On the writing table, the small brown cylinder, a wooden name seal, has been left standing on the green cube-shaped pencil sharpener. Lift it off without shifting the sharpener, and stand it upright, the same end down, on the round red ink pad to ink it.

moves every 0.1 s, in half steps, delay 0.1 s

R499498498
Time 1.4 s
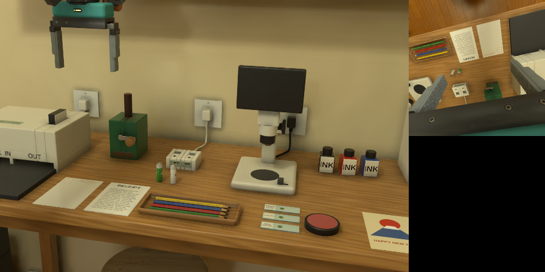C518 R442540478500600500402500521110

R500502512502500499500
R501510532506500499500
R505520562512500497500
R509530588518500496460
R512536608527500495460
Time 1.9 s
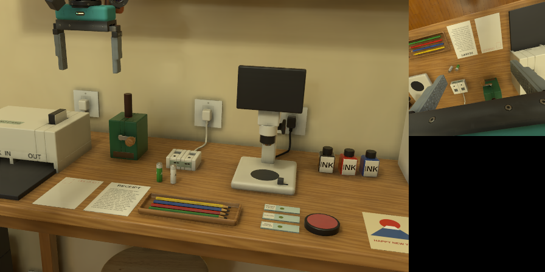C518 R442543486501600505402500521099

R512540619534500494460
R513542628540500492500
R512542631541500491500
R513542633541500491500
R513542633541500491500
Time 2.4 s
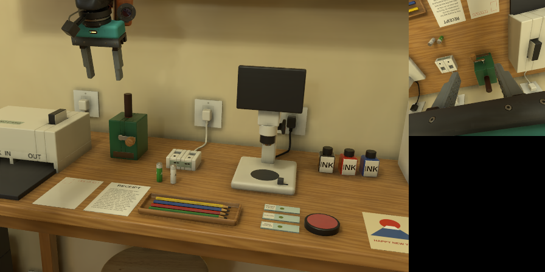C518 R445552512506596529402500521059

R513540628537500491500
R512538624534500494500
R510534609525500494500
R509530591517500497500
R507522569
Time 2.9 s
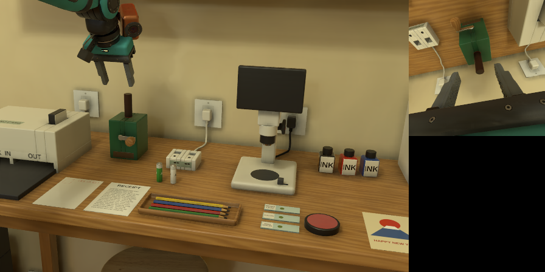C518 R448560536510588547402500521059

R503516547
R503506528
hold
R500498504
hold
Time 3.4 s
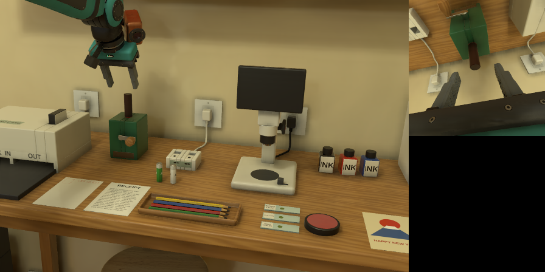C518 R449563543510587549402500521059

hold
R499498498
hold
R498496497
hold
hold
R498496497
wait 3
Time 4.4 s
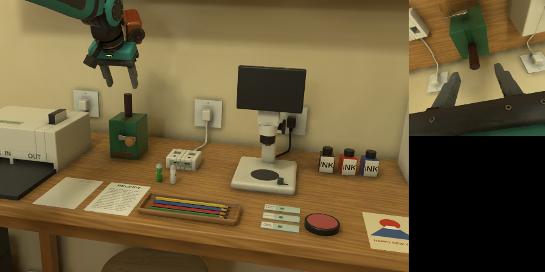C518 R448562542510587549402500521059

R504520510
R508542521
R511566533
R513576537
R512572535
R511560529
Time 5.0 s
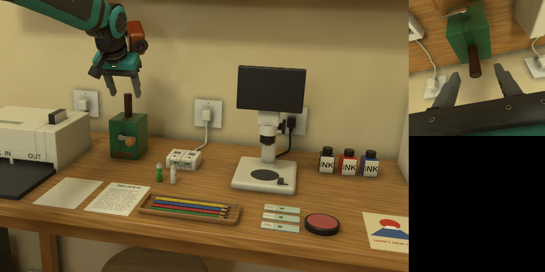C518 R450573548510587549402500521059

R506542522
R503524512
R501512506
hold
hold
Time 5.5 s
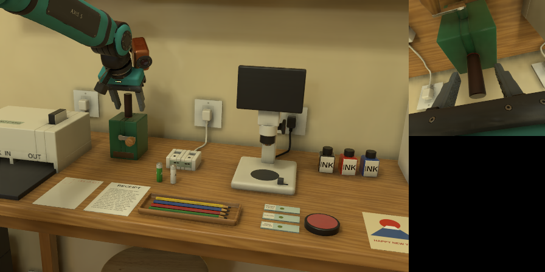C518 R451580552510587549402500521059

R499496498500500500460
R499496498500500500460
R499496498500500500460
R499498498500500500468
hold
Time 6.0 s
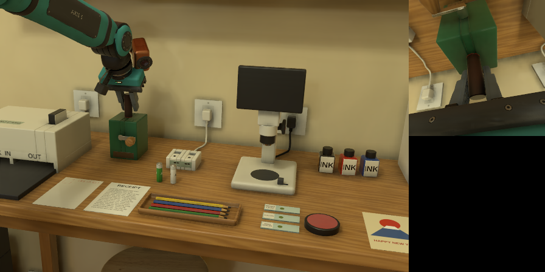C518 R452581552510587549402500521021

hold
R499496498
R499486498
R498474497
R499456494
R496446490
R497448488
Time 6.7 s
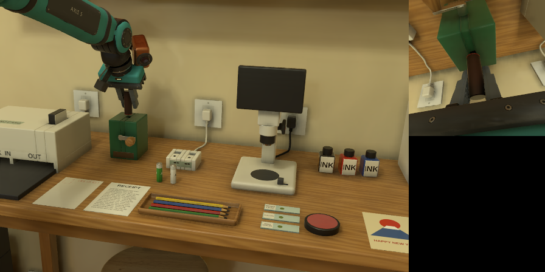C518 R451576551510587549402500521021

R497456488
hold
R499484494
hold
hold
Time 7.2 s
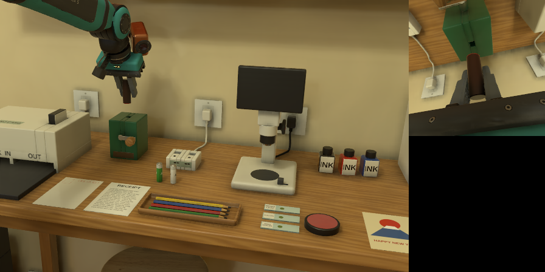C518 R451570550510587549402500521021

hold
hold
R511498479502502499500
R526500458502506499500
R546502430500510500500
R560504410500512500500
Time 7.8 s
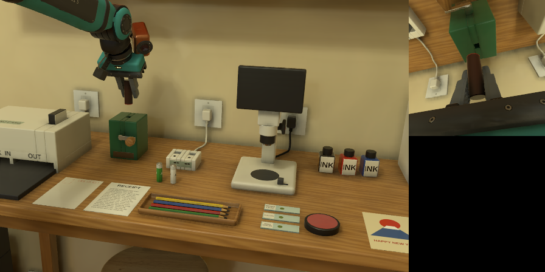C518 R455570544512586549403500523020

R570506396500516500500
R578508386500520500500
R582508384499522498500
R583510383497524499500
R586510384499526498500
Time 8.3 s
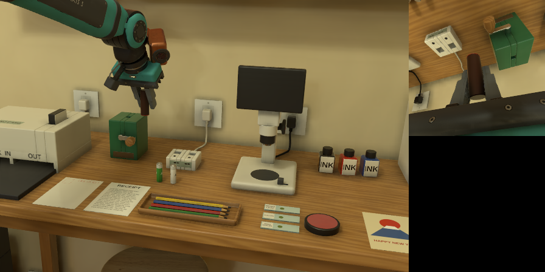C518 R470572523518586547407499536020

R590512386499528498500
R593512387499528498500
R595514390497528499500
R597514394497530499500
R598516396499530498500
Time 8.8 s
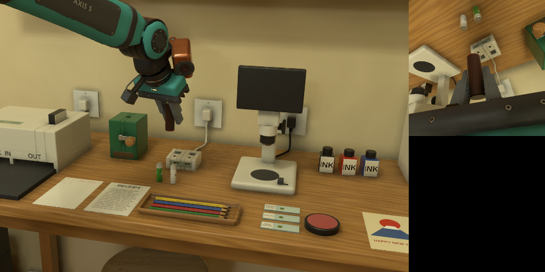C518 R489575500526587543415499553021

R602518398499530498500
R603518400499530498500
R606520402500530500500
R609520405499530498500
R611522409499528498500
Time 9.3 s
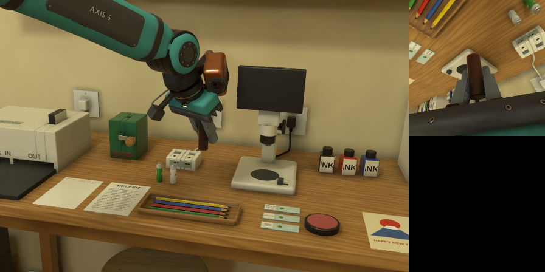C518 R510580480534587537428499569021

R612522410499526498500
R612524415499524498500
R614526418499522498500
R616526422499520498500
R617526423499518498500
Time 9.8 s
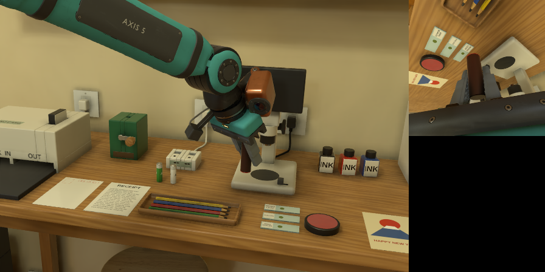C518 R533585463540587530440499580021

R615526427499514498500
R609526433499510498500
R597522443
R579518454
R556512466
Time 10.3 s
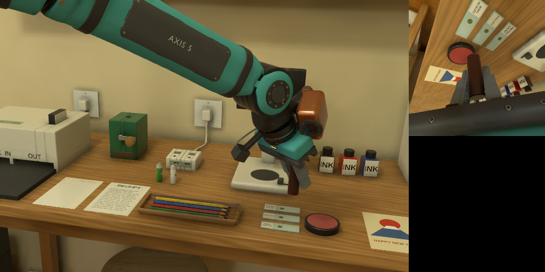C518 R554591450542587527446500584021

R538506477
R519502486
hold
hold
hold
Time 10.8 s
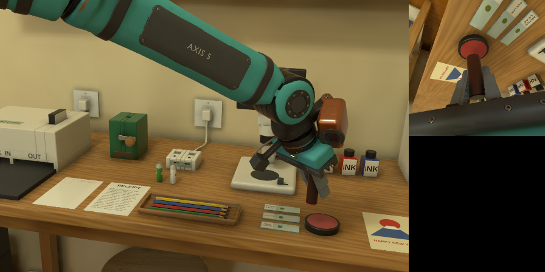C518 R559592447542586527446500584021

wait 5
R509504506
R519514512
R530528519
R536534520
R530538519
R523538514
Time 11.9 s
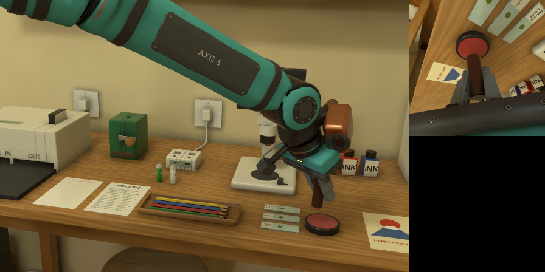C518 R564597450542587527446500584021

R511536507
R504530502
R500522500
R499514498
hold
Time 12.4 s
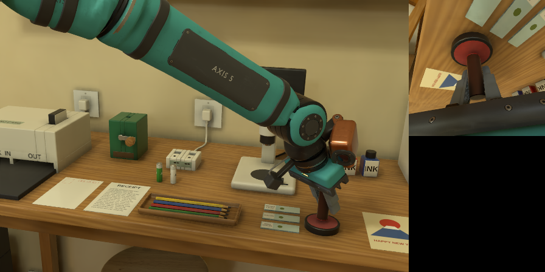C518 R567604452542586527446500584021

hold
hold
R497498499500500500539
hold
hold
